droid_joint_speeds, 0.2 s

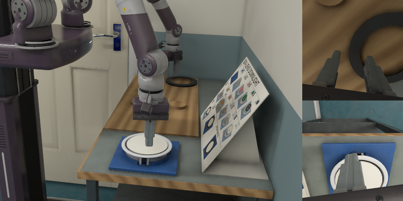R joints 22 39 38 77 0 26 -123, 444 -344 111, -1 0 -100, -98 -19 0, 0. L joints 38 62 22 61 1 36 -90, 445 484 66, -1 -1 -100, 78 62 -1, 44. Torso joints 813. Base. Camera 543 -1175 553, -11 93 -36, 99 13 4

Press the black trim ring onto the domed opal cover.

[0.00, 0.00, 0.00, 0.00, 0.00, 0.00, 0.00, 1.00, 0.05, 0.08, -0.06, -0.10, 0.00, 0.08, -0.03, 0.53, 0.000, 0.000, 0.000, 0.00]
